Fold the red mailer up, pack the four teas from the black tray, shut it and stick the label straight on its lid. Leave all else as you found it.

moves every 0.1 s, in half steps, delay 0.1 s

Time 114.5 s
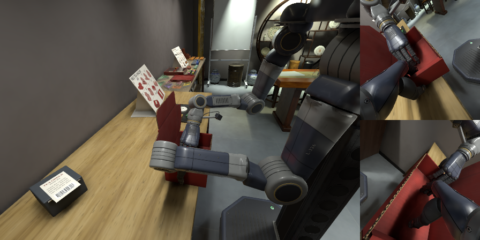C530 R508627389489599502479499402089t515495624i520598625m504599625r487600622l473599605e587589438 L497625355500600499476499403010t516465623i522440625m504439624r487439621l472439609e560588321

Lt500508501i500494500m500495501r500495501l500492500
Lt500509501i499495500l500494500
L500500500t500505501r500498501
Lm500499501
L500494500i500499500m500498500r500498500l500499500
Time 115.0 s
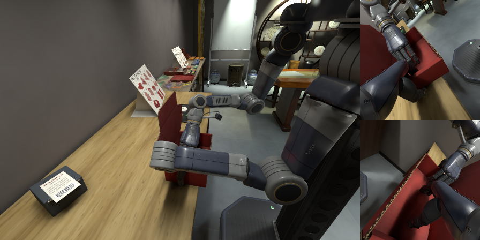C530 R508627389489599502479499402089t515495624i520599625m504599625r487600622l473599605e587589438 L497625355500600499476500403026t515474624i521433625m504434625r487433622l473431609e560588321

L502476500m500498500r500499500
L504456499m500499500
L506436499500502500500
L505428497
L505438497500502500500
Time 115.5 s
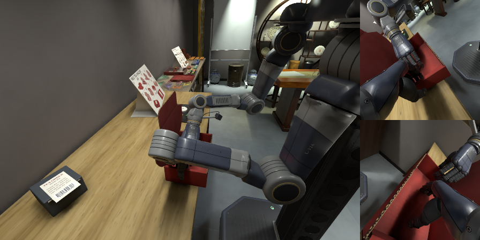C530 R508627389489599502479499402089t515495624i520599625m504599625r487600622l473599605e587589438 L498612354500600500475499403027t515474624i521432625m504432625r487432622l473430609e558587321

R504512501t500506501i501496501m500497500r500493500l500495502 L506456492t500502500i500498500m500499500r500499500l500498500
R505492503t501519502i500489501m500493500 L507476480
R505466503500502500500t502534501i500481502m500490501 L507492471r500499500
R502432501500504500500t502539496i500478500m500488500r500497500l499500500 L509504477
R503414503500506500500t502529493i500483498m500489499r500495500l499499500 L507510486
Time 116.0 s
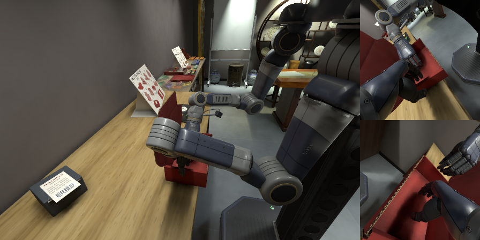C530 R508622389490599502478499403052t516520626i520584627m504591625r487593621l473591609e587589439 L500606350500600500475500403030t515476624i521430625m504431625r487431622l473428609e557587320

R505416511t499481499i501505499m500497500r500494500l498501500 L504516493
R505450511t498470502i501512500r500496500l499500500 L504512499
R502500501m500503501 L502500501500500500500i500500501
Li500500501
R501506498m500501500 L500500500
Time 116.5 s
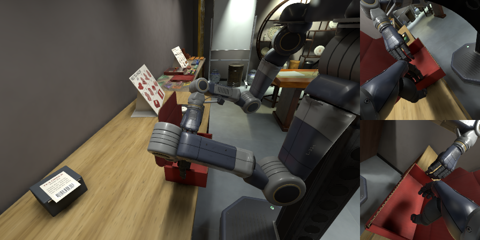C530 R509610390490599502475499403062t515509624i521585626m504586626r488587621l472589609e583587440 L500608349500600500475500403030t515476624i521431625m504431625r487430622l473428609e558587320

hold
hold
R502498501 L502502501
R503484505500502500500 L504508501i500499500
R506470515 L506516501
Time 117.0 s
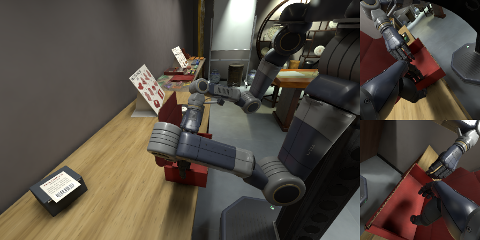C530 R509609390490599502475500403064t515507624i521586626m504587626r488587621l472589609e583587440 L500608349500600500475500403029t515476624i521432625m504431625r487430622l473428609e558587320

R515468544499502496500 L506526499
R526476574498500490500 L506532499i500497501
R533484585497500488500 L503530497m500498501
R533488583499500488500 Li500495502
R524492566500500490500 Li500494503
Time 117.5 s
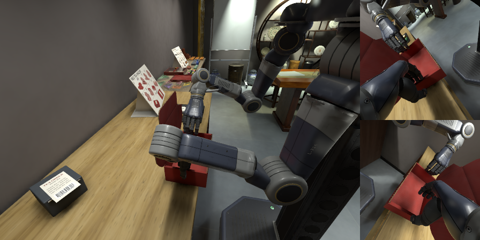C530 R515603407495600500474499403064t515507624i521586626m504587626r488587621l472589609e586587442 L500608350499600502475502403027t515476624i521434624m504433624r487430622l473428609e559587320

R515494546 Lm500496502
R508496525499500496500 Li501493503
L503530495i501492503m500496502
R500500498 Li501492503m500495502
Li501491503
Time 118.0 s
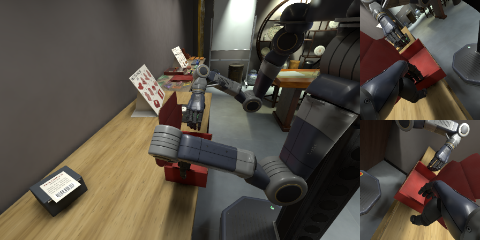C530 R519601416499600499474499403064t515507624i521586626m504587626r488587621l472589609e587588444 L500608349500600502475502403028t515476624i521434625m504432625r487430622l473428609e558587320

L503528497
R504500493499510502500 L503512497i501490502
R510500489495518505500 L501496498i501490502
R510500491495514503500 L502492500e499498488
Li500501499e500496473
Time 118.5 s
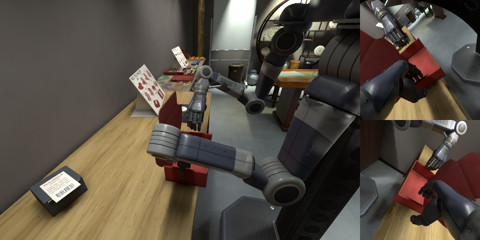C530 R519602414497600497466497406064t515507624i521586626m504587626r488587621l472589609e591589441 L500608349500600501475501403035t515476624i522425627m504428626r487430622l473428609e558588320

Li500506498m500502499e500494465
Li499506499m500503499e500492465
Le497492464
Le497492464
Le497490462
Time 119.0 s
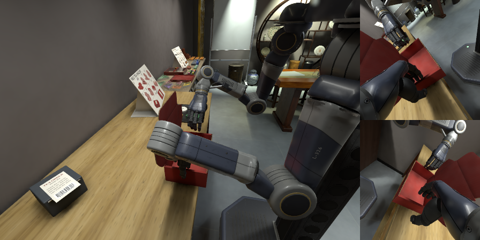C530 R520602414497600497465496406064t515507624i521586626m504587626r488587621l472589609e592589440 L500607349500600500475500403031t515476624i521430626m504430626r487430622l473428609e558586311

Le496486460
Le496484458
Le493482456
R504500499500502500500 L502498500t500503501i500497500m500497500r500496500l500497500e491482457
R514502488493520506500 L504488501500498500500t500512501i500488500m500488500r500488500l500490500e493486471
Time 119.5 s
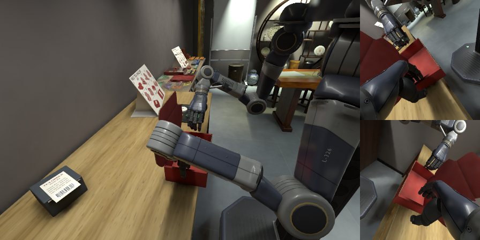C530 R520602414497600497465496406064t515507624i521586626m504587626r488587621l472589609e592589440 L500607349500600500475500403031t515476624i521430626m504430626r487430622l473428609e556582300

R525504477486540512500 L507476502502496500500t500516500i500484500m500484500r500484500l500484500e497492488
R535504473483552514500 L513478503504486501500e517508502
R538504470481556515500 L521490503509476502500
R537506468481556515500 L532500505515464502500
R533508467483556514500 L539502509519454503500
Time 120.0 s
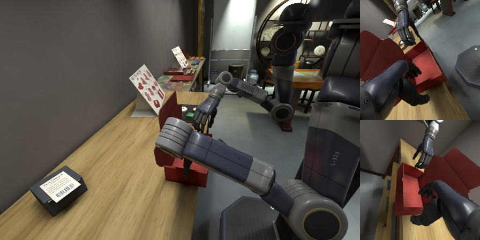C530 R527603406481597486429477434064t515507624i521586626m504587626r487587621l472589609e622590419 L504604350498600506492506400063t515492624i521414626m504414626r487414622l473411609e565585300

R521518466485552514500 L542502510521452503500
R506530466487546515500e593436424 L542502510519452503500
R496536466492542516500e571442446 L540502513519450503500e601506669
R490536469496538516500e553456473 L540504513519450503500e593482671
R488530474497528513500e529478491 L542514519519452503500
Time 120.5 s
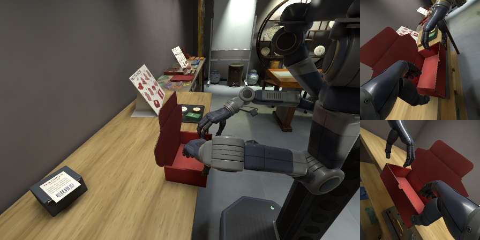C530 R528610397462592488412461472064t515507624i521586626m504587626r487587621l472589609e645575402 L515604353487596523537527411064t515492624i521414626m504414626r487414622l473411609e594590339

R483516488498514507500e500500502 L531524527518452506500
R481506498499504502500e487512507 L519534536516452508500
Re491508506 L511536538513458509500
L504530532508468508500
Rt500501500 L490516519503484505500e521476518
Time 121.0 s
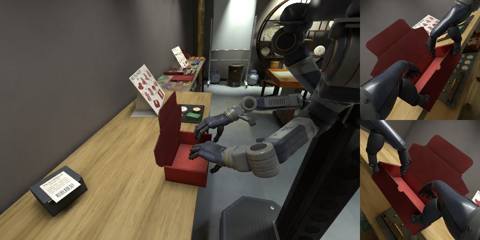C530 R524612396459591490412458478064t515507624i521586626m504587626r487587621l472589609e645576402 L518612362470591528566541437064t515492624i521414626m504414626r487414622l473411609e611570370

R496500499 L482506511e505508488
R488500501 L479500507500500500500
R481500505 L479498505502498500500
R473500507 L475500506
R469498508500498500500 L471500507500498500500
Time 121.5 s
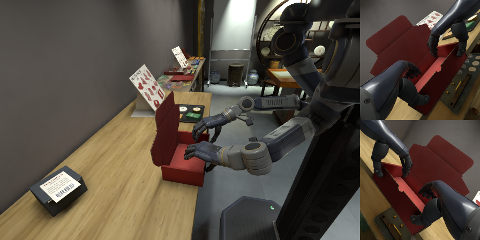C530 R520612396459591490412458478064t515507624i521586626m504587626r487587621l472589609e640579403 L512613364468591528568542440064t515493624i521414626m504414626r487414622l473411609e610572368

R467498508 L467498508
R464500511500498500500 L467498508
R463500509 L467498508500498502500e480514493
R465498509500498502500 L467500508e478512495
R467498508500498502500 L469500508500498500500
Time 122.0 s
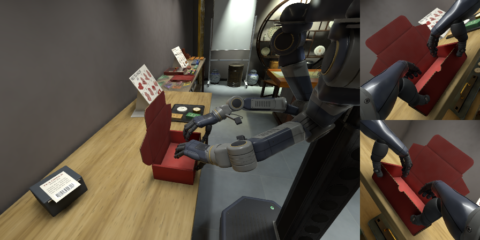C530 R511612399459591489412458477064t515507624i521586626m504587626r487587621l472589609e632584407 L504612366468591528568542440064t515493624i521414626m504414626r487414622l473411609e606576365

R471498507 L473498509500498500500
R477500506500498500500 L479498505
R490498502
R512496499 L511496493
R526486504501498498500 L520484483498500499500
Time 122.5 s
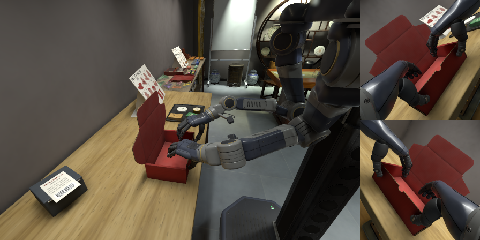C530 R505612400459591489413458475064t515507624i521586626m504587626r487587621l472589609e625588413 L498613368468591527569542441064t515493624i521414626m504414626r487414622l473411609e602579362

R525474517502496493500 L514470472495500495500
R519460535503492489500 L500454457491502490500e468526471
R519444551504488484500 L489434439488504486500e441550428
R518442557506486482500t500497500i500504500m500503500r500503500l500502499 L486432435488504484500t500491500i500506500m500508500r500508500l500506500e436556390
R514460548505486486500 L488450449492500485500t500487500i500510500m500512500r500512500l500510500e446544379
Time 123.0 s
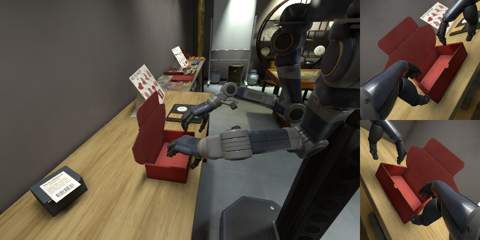C530 R512601410470595489411468466065t515507624i521587626m504587626r487587622l472590609e620590418 L499599354477595520571530436060t515491624i521415626m504416626r487416622l473413610e593588348

R510476539504488491500 L491468463497498488500i500511500m500511500r500511500l499510499e462530369
R509480535504490493500l501499501 L492472469500498490500t500497500i500505500r500505500l499502499e469516341
R507480535505490495500 L490472469502498489500t500502500m500501500l500503500e464498338
R505482536503490495500l500499500 L489472470502496489500t500496499i500504499m500502499e458486370
R505486552504486493500l500501500 L478462462501494487500t500497500i500502500m500500499e441472385
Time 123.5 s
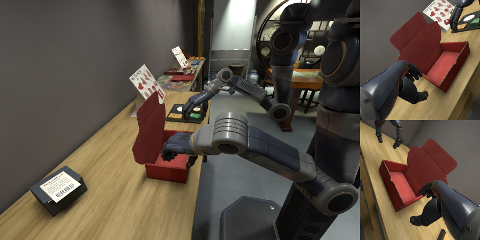C530 R514596419477597490413475457070t515505624i521590626m504589626r487590621l473590609e613591425 L497592346487598518575521437042t515483624i521425626m504426626r487426622l473423609e585591316

R504488577506478490500 L469450448502492481500t500495499i500504499m500502499
R505488596508472490500 L462442439504492476500t500500501i500499500m500499500
R504488610510466489500 L459440434504490474500t500501500m500499501
R505486622510462489500 L459438434504490476500
R507484628510462489500e448456616 L469448448503492481500
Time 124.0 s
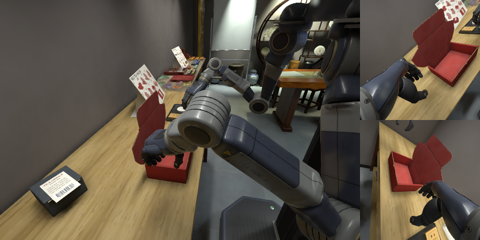C530 R515593443488599493425486435070t515505624i521590626m504589626r487590621l473591608e599590443 L488578330506598520582507444038t515479624i521427625m504426625r487426622l473424609e565578287

R506484626510462489500 L479464464502494485500
R507486612510466489500 L491480480
R504488592508472492500e471446575
R505492569506478492500e487450565
R504494549505486495500e496458552
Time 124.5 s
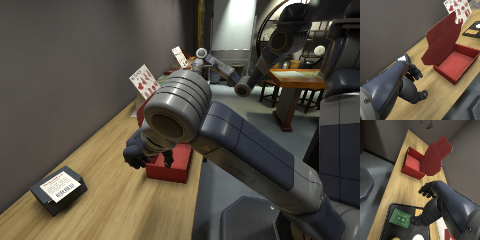C530 R516589473498600498448498414070t515505624i521590626m504589626r487590621l473591609e588577469 L484571324514597522585500447038t515480624i521427625m504426626r487426622l473424609e556569279

R502496526501494498500e501476529
R502498508500498500500
hold
hold
hold
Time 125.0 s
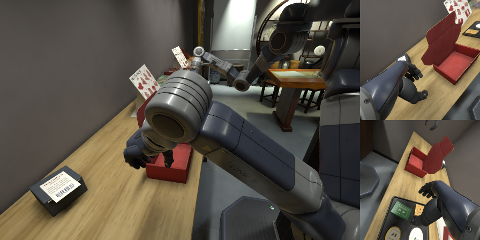C530 R516589478500600499453499412070t515505624i521590626m504589626r487590621l473591609e588571477 L484571324513597522584500447038t515480624i521427625m504426626r487426622l473424609e556569279

hold
R504498499 L504498499
R506498499
hold
hold
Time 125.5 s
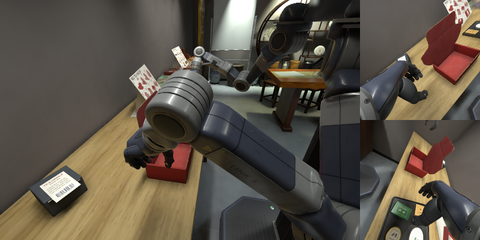C530 R517589478500600500453499412070t515505624i521590626m504589626r487590621l473591609e588571476 L484571324513597522584500447038t515480624i521427625m504426626r487426622l473424609e556569279

L502498500
hold
R502508501e498506500 L502506500e499504496
R502522501e498522500 L502522500e499518496
R502536500e498536500 L502536500e500534498
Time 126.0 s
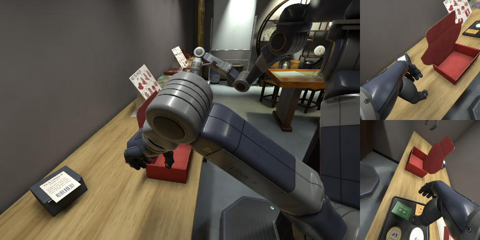C530 R517590478500600500453499412070t515505624i521590626m504589626r487590621l473591609e588572476 L484572324513597522584500446038t515480624i521427625m504426626r487426622l473424609e556570279

R500548498e500542498 L502548500e500544502
R502550500e500544498 L502550500e503546503
R502544500e500542500 L502544500e500544502
R502540500e498540500 L504542499e498542500
R502538500e498540500 L504540499e498540500
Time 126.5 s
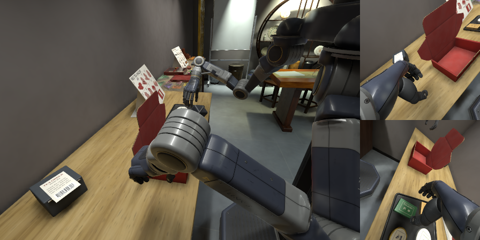C530 R516603478500600499453499412070t515505624i521590626m504589626r487590621l473591609e588583476 L484585324513597522585500447038t515480624i521427625m504426626r487426622l473424609e557581279

R502536500e498538500 L502536500e496538499
R502528500e497534505 L502526500e491532496
Re495522505 L502512500e491518496
hold
hold
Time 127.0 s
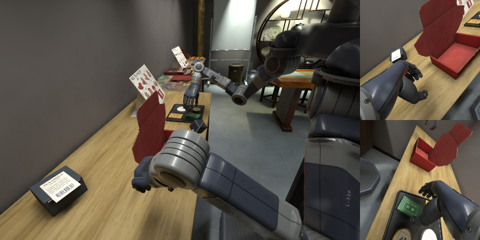C530 R516610478500600500453499412070t515505624i521590626m504589626r487590621l473591609e588592477 L484592324514597522585500447038t515480624i521427625m504426626r487426622l473424609e556590278

hold
R502502500
R502504500
R502514500e507498504
R504528501502498500500e516498506 L502500500
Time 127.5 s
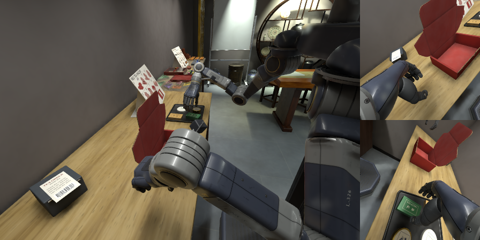C530 R516611478500600500453499412070t515505624i521590626m504589626r487590621l473591609e588592476 L484592324513597522584500447038t515480624i521427625m504426626r487426622l473424609e556590278

R506540501e516504500
R506546501500498500500
R504542501
R502534500
R502528500
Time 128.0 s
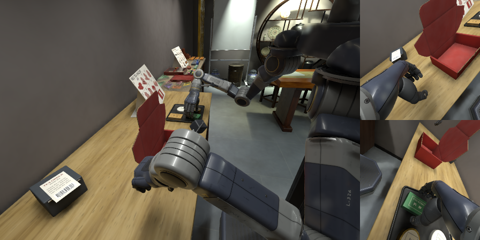C530 R517621478500600500454500411070t515505624i521590626m504589626r487590621l473591609e591594476 L484592324513597522585500447038t515480624i521427625m504426626r487426622l473424609e556590279

R502524500
R502514500
R502504500
hold
Rt500508500i500494500m500492500r500492500l500492501
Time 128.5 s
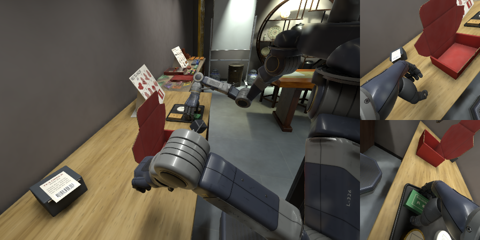C530 R517626478500600500454500411070t515505624i521590626m504589625r487590621l473591609e592596474 L484592324513597522584500447038t515480624i521427625m504426626r487426622l473424609e556590279

Rt500512500i500489500m500488500r500488500l500487501
Rt500512500i500489500m500488500r500488500l499488500
Rt500510500i500489500m500488500r500488500l499491499
Rt500505500i500495500m500495500r500495500l500497500
Rt500501500i500499500m500500499r500499500l500498500
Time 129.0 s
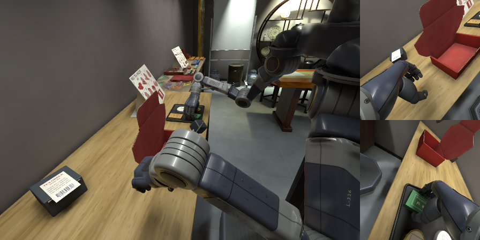C530 R517626478500600500454500411046t515515625i521577626m504576626r487575622l472575609e592596474 L484592324513597522584500447038t515480624i521427625m504426626r487426622l473424609e556590279

Rt500508499i500497499m500500499r500499500
Rt500514498i500495499m500498499
Rt500515498i500493499
Rt500515497i499491498m501495499l500499500
Rr501497499
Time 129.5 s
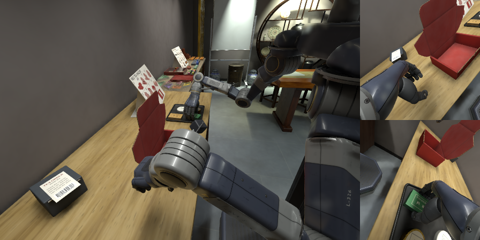C530 R517626479500600500454500411045t516516625i521577626m504577625r487576622l472574609e592596474 L484592324513597522584500447038t515480624i521427625m504426626r487426622l473424609e556590279

Ri500491499
hold
R502490500
R502470500
R502444500
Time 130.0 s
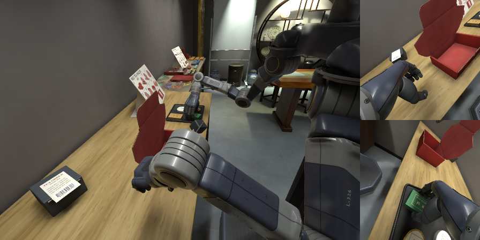C530 R517624479500600500454500411045t516516624i521576625m504576625r488575622l472574609e592595474 L484592324513597522584500447038t515480624i521427625m504426626r487426622l473424609e556590279

R501420498
R495412489500498500500e487460540
R485418471500494500500t499515498r500499500l501499500e490448550
R474438445500488500500e475456533
R459464409500478500500e450474504
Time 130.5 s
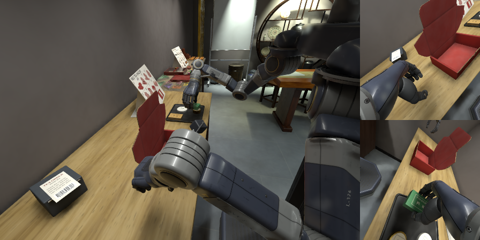C530 R515604474500600501457501410045t516516624i521576626m504576625r488575622l473574609e589587482 L484592324513597522585500447038t515480624i521427625m504426626r487426622l473424609e556590279

R454484381500476500500e438490484
R461498367500480500500e446502472
R473502365498484500500e453508468
R479504365498488500500e455508466
R478504369498492500500
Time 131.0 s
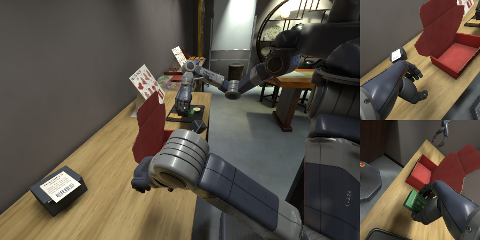C530 R504602437501600501475501403045t516516624i521576626m504576625r488576622l473574609e573585477 L484592324513597522584500446038t515480624i521427625m504426626r487426622l473424609e556590279

R475504374500494500500
R472502379
R470500380499498502500
R470500380
R471500382
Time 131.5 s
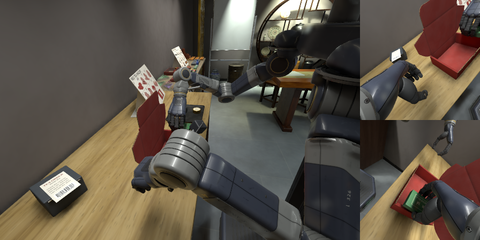C530 R496602403501600501479501402045t516516624i521576626m504576625r488576622l473574609e558584464 L484592323513597522584500447038t515480624i521427625m504426626r487426622l473424609e556590279

R471502383499498502500
R471506392
R476520411
R482540445
R489560474
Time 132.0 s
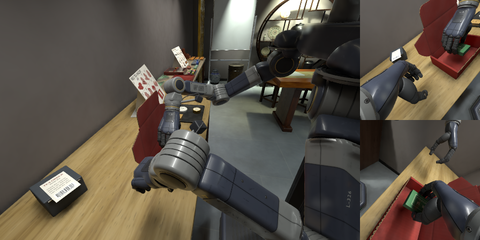C530 R490606378501600500480501402045t516516624i521576626m504576625r488576622l473574609e548580451 L484592323513597522584500447038t515480624i521427625m504426626r487426622l473424609e556590279

R493574496
R497570503
R499554504500498500500
R501538504
R500528502e504504501
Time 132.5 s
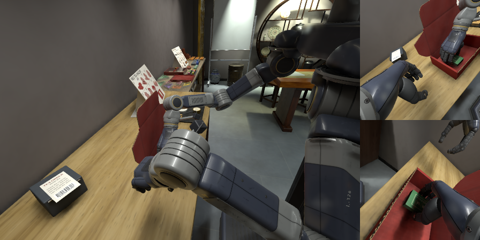C530 R488623376501600500480501402045t516516624i521576626m504576625r488576622l473574609e551586447 L484592323513597522584500446038t515480624i521427625m504426626r487426622l473424609e556590279

R502520501
R501510504
hold
R502502501
hold
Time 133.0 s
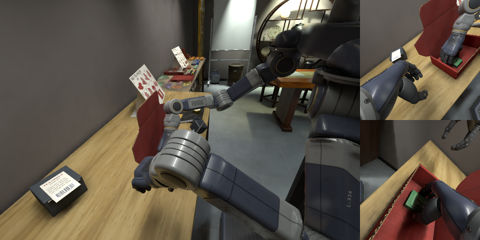C530 R488626376500600500480500402045t516516624i522576625m504576625r488576622l473574609e552586447 L484592323513597522585500447038t515480624i521427625m504426626r487426622l473424609e556590279

Rt499509499i500496500m500498500l499500500
Rt500501500i500499500m500499500r500499500l499500500
Rt500499500i500502500m500501500r500502500l500501500
Rt500498500i500503500m500503500r500503500l501503500
Rt500497500i500505500m500504500r500505500l501504500
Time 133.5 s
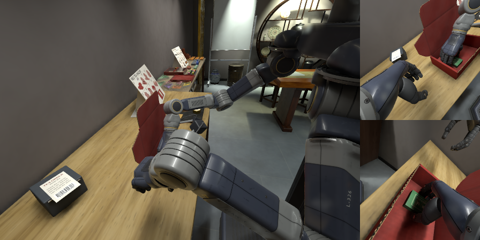C530 R488626376500600500480500402048t516513624i522576625m504577625r488576622l473575609e552586447 L484592323513597522584500447038t515480624i521427625m504426626r487426622l473424609e556590279

Rt500495500i500508500m500506500r500507500l500509500
Rt500497500i499508500m500506500
Ri499507500m500506500l499506500
Rt500501500i499505500
hold
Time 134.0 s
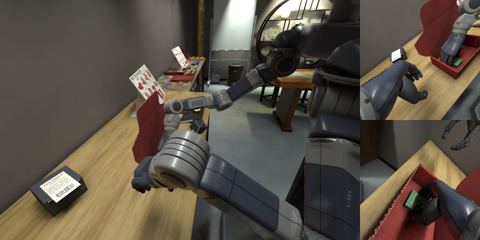C530 R488626376500600500480500402060t515510624i521584625m504584625r488584622l473586609e552586447 L484592323513597522584500447038t515480624i521427625m504426626r487426622l473424609e556590279

R504492501
R504474501m499501501
R504448501i500498500m500499500
R506426501m500498500
R510416506i500497500
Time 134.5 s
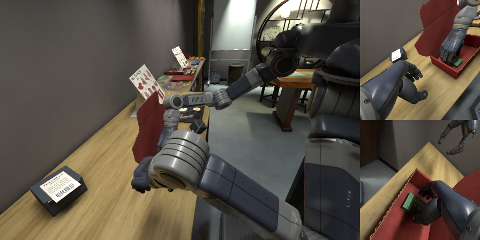C530 R488619376500600500480500402060t515510624i521585625m504585625r488584622l472586609e551585447 L484592323513597522585500447038t515480624i521427625m504426626r487426622l473424609e556590279

R512420516
R516438541e499484531
R524464581500502500500e523500552
R531484612e544516561
R537494625e554520561 L503498503
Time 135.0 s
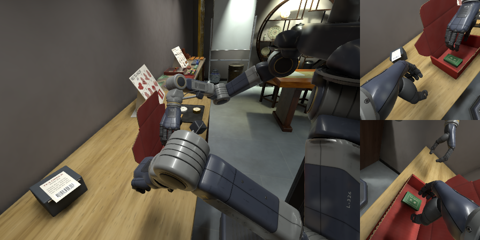C530 R492603389500600500479500402058t515510624i521583625m504584625r488584622l472586609e550581455 L484592323514597522585500447038t515480624i521427625m504426626r487426622l473424609e556590279

R538498629e557518558
R538498631e558514554
R532496632
R522496633
R510496632501502498500
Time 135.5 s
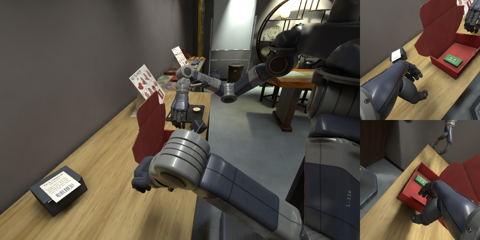C530 R501602424500600500479500402058t515510624i521583625m504584625r488584622l472586609e566586470 L484592324513597522585500447038t515480624i521427625m504426626r487426622l473424609e557590279

R495494631
R481494632500502500500t500492500i500508500m500507500r500508500l500504499e503462538
R470494631500504500500t500491500m500508500l500506499e490450535
R465498626502506500500e478444528
R459502619502506500500e470438520
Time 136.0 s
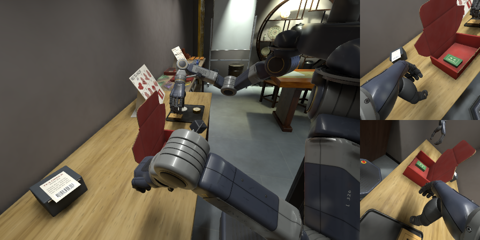C530 R495601463501600500476500403073t515503625i521591625m504591625r488591622l472592608e568576481 L484592324513597522585500447038t515480624i521427625m504426626r487426622l473424609e556590279

R461512602502506501500r500501500l500502499
R472526571502506501500
R483538541
R492540518
R499530504
